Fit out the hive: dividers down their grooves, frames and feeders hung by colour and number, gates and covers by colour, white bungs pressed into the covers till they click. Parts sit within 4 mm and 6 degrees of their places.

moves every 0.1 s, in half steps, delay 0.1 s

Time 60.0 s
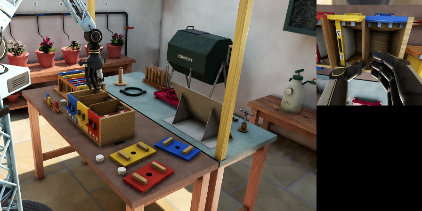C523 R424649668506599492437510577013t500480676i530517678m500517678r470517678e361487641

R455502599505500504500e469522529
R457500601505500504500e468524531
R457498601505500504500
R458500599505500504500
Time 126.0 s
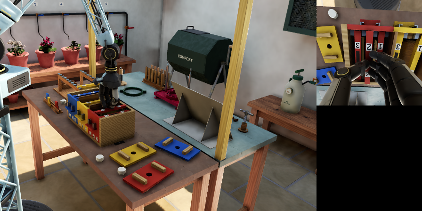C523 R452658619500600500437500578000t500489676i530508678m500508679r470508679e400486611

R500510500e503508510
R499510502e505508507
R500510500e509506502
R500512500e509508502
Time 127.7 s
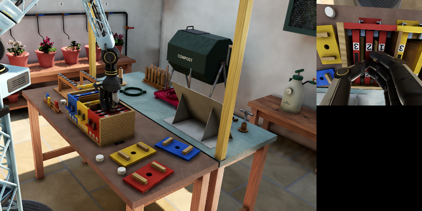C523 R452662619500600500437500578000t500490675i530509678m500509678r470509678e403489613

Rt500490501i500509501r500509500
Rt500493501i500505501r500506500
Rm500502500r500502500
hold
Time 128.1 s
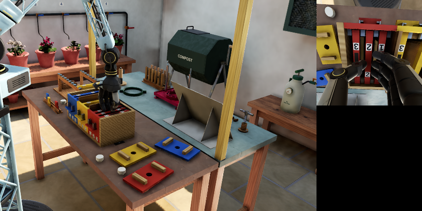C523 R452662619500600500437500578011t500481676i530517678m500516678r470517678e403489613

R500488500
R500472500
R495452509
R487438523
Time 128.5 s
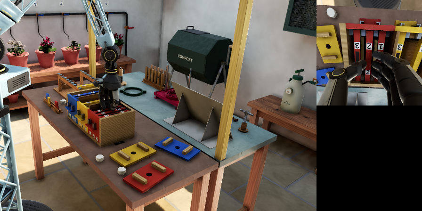C523 R452658619500600500437500578013t500481676i530517678m500517678r470517678e401487613

R476446547
R462472574
R454494594
R451502601e449510559
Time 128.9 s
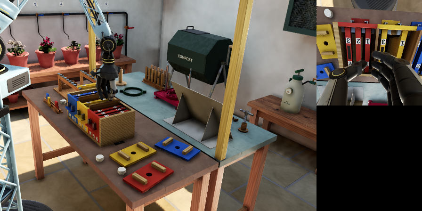C523 R446649631500600500437500578013t500481676i530517678m500517678r470517678e390481615

R449500600
R448500602
R451500601
R451500601
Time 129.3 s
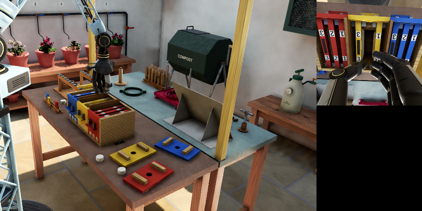C523 R436649652500600500437500578013t500481676i530517678m500517678r470517678e380483627

R449500600
R449500600e449518549
R452502600
R449500600
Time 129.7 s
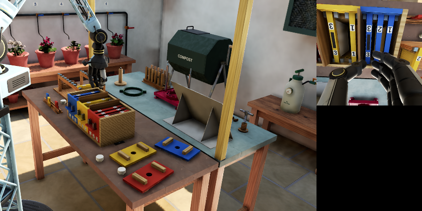C523 R426649673500600500437500578013t500481676i530517678m500517678r470517678e370486637

R449500600
R449500600
R451500601
R451500601
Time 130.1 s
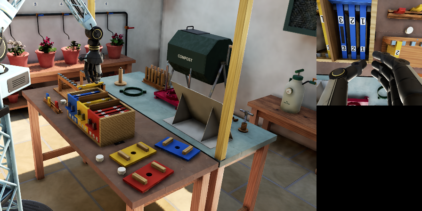C523 R418649692500600500437500578013t500481676i530517678m500517678r470517678e361491646

R452504597e456534539
R454512591
R464526571
R480540542
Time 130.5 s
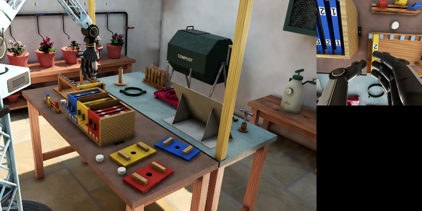C523 R408650712500600499437501578013t500481676i530517678m500517678r470517678e352499655

R492538517
hold
R500502500
hold
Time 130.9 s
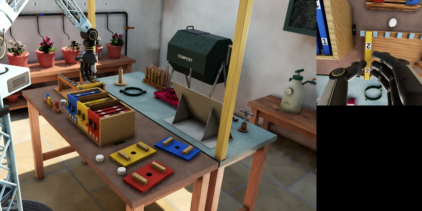C523 R405657718500600500437500578013t500481676i530517678m500517678r470517678e352504659

hold
R502508501
R503520500
R503526500
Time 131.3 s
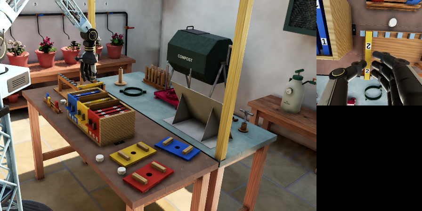C523 R405657718500600500437500578013t500481676i530517678m500517678r470517678e352505659

R500524500
R498516499
hold
hold
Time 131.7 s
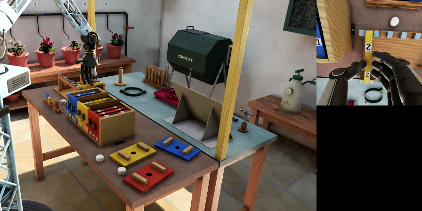C523 R405662718500600500437500578013t500481676i530517678m500517678r470517678e353507661

Rm500499500
Rt500503500i500496500m500496500r500497500
Rt500504500i500495500m500495500r500496500
Ri500495500m500495500r500495500
Rt500504500i500495500m500495500r500495500
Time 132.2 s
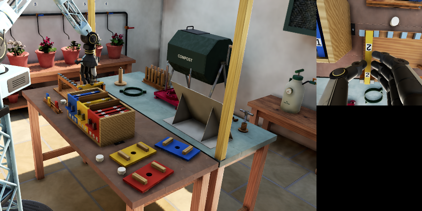C523 R405662718500600500437500578008t500482676i530514678m500514678r470515678e354507661

Rt500504500i500495500m500495500r500495500
Rt500504500i500495500m500499500r500495500
Rt500505500i500500499r500496500
Rt500505500
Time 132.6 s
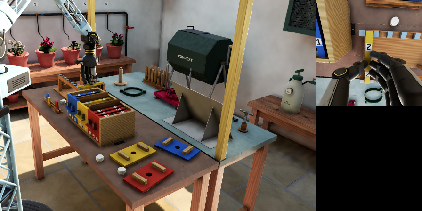C523 R405662718500600500437500578001t500485676i530510678m500510679r470510678e354507661

Rt500506497i500495498m500495498r500497498
Rt500518491i500488496m500487495r500490495
Rt500528483i500482493m500481492r500483492
Rt500532480i500480491m500481491r500481491
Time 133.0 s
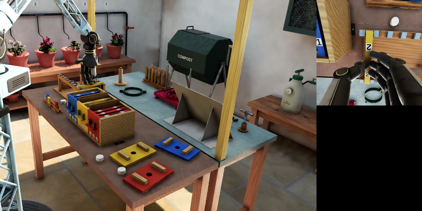C523 R405662718500600500437500578000t500489675i530508678m500508678r470508678e353507661

hold
Ri500481491
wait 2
R501488498
R500468500
R500436500e479464478
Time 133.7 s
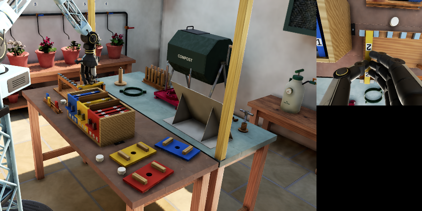C523 R405662718500600500437500578000t500489675i530508678m500508678r470508678e354507660

R500412500
R500392503
R500386500
R503384492
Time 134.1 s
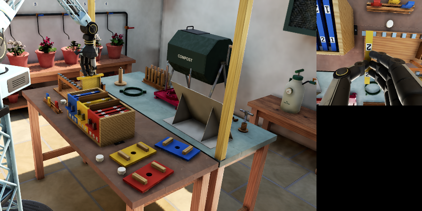C523 R405644718500600500437500578000t500489675i530508678m500508678r470508678e349497654

R506390482e480446451
R518418451
R531452418
R541480395
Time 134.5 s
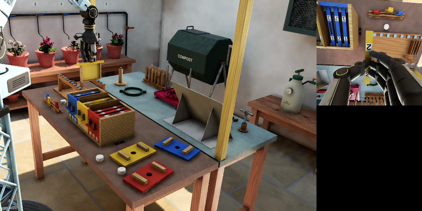C523 R407623713500600500437500578000t500489675i530508678m500508678r470508678e346485643

R545492391
R541500390
R541500390e519470456
R544500389
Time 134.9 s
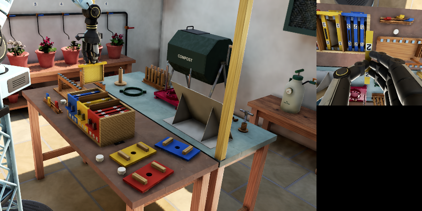C523 R415620691500600501437500578000t500489675i530508678m500508678r470508678e351476631

R542498391
R542500391
R542500388
R541504390
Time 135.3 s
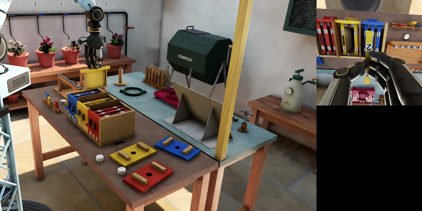C523 R422620671500600501437499578000t500489675i530508678m500508678r470508678e356471621

R540512394e526490470
R531544418
R519578446
R509588476
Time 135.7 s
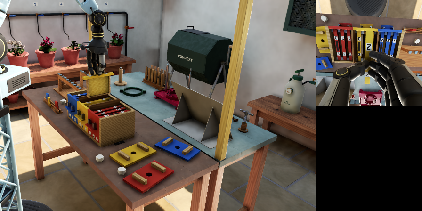C523 R431624647500600501437499578000t500489675i530508678m500508678r470508678e362469615

R503578492
R498574499
R498578499e543544539
R500576500
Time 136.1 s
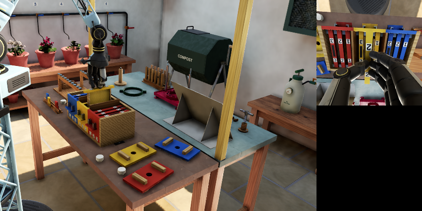C523 R432642644500600500437500578000t500489675i530508678m500508678r470508678e373476622

R499564502
R500538500
hold
hold
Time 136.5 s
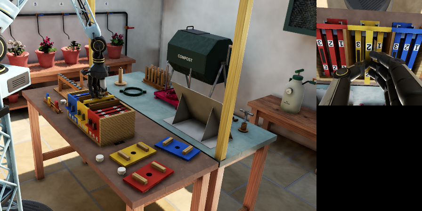C523 R432655644500600500437500578000t500489675i530508678m500508678r470508678e381484628

hold
hold
hold
R500502500
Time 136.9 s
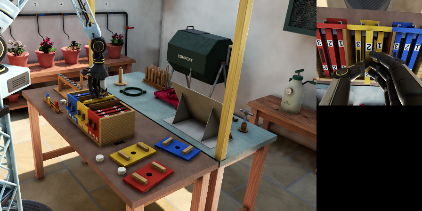C523 R432655644500600500437500578000t500489675i530508678m500508678r470508678e381484627

R500506500
R500510500
R500512500
R500512500
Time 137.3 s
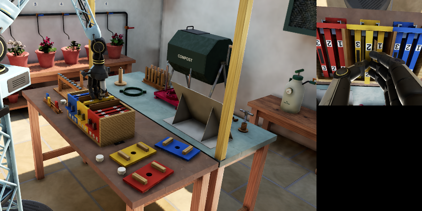C523 R432656644500600500437500578000t500489675i530508678m500508678r470508678e382485628

R500512500
R500512500
R498510499
R498510499
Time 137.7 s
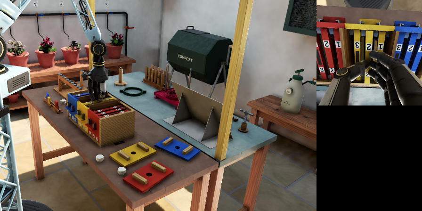C523 R432659644500600500437500578000t500489675i530508678m500508678r470508678e384486628

R500510500
R500512500
R500512500
R500508500
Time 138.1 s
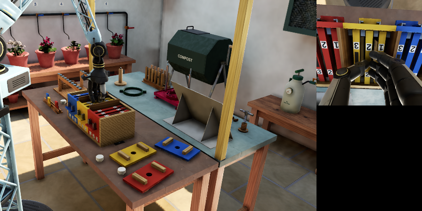C523 R432661644500600500437500578000t500489675i530508678m500508678r470508678e385488629

R500504500
R500500500
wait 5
Rt500531480m500482491
Rt500523487i500488494m500488494r500488494
Rt500506496i500500498m500500498r500500498
Rt500493500i500508500m500508500r500508500
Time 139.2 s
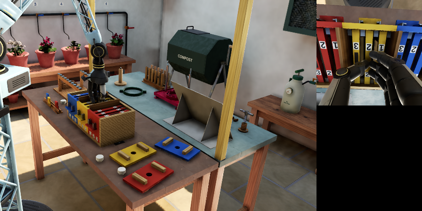C523 R432662644500600500437500578000t500489675i530508678m500508678r470508678e386488629

Rt500490500i500510500m500509500r500510500
Rt500490502i500509501
Rt500495501i500504500
Ri500501500r500501500
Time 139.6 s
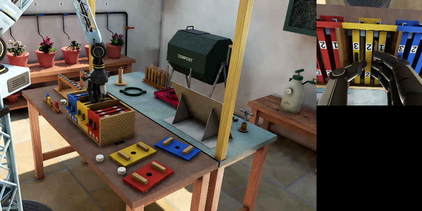C523 R432662644500600500437500578013t500481676i530518678m500517678r470517678e386488629

R500496500
R500482500
R497464500
R484444510
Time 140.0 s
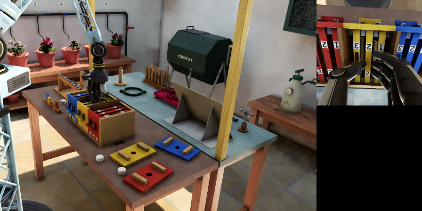C523 R432660644500600500437500578014t500480676i530518678m500518678r470518678e385487629

R466436521
R438456537501500498500
R415482550503500500500
R403498559503500500500e436490521
